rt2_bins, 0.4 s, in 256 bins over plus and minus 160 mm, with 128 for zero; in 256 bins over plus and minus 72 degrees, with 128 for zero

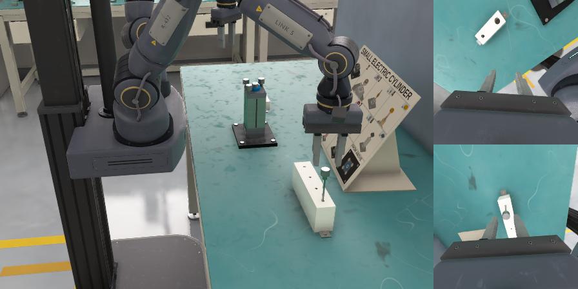R 459 -449 175, 0 0 -100, -99 15 0, 35. L 340 272 224, 0 0 -100, -71 -71 0, 43. Base. Camera 136 -1270 680, 9 87 -48, 99 -11 -1

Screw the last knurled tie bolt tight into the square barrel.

0 128 128 111 129 128 128 255 128 128 128 128 128 128 155 128 128 128
